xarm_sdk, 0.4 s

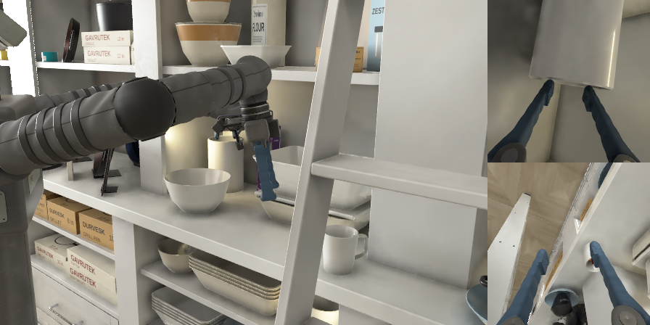R 627 -220 230, 17 -8 -98, 41 91 -1, 78. L 719 552 219, 5 90 -44, -100 6 0, 54. Camera 283 -1184 534, 27 93 -23, 96 -28 0
right.set_servo_cartesian([626.9, -219.6, 230.3, -179.7, 11.0, 156.1])
right.set_gripper_position(533)
left.set_servo_cartesian([719.3, 552.2, 219.1, -179.8, 63.9, -93.3])
left.set_gripper_position(373)

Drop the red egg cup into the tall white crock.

right.set_servo_cartesian([626.8, -219.6, 230.4, -179.7, 11.0, 156.1])
left.set_servo_cartesian([698.0, 472.9, 251.6, -180.3, 69.2, -96.6])
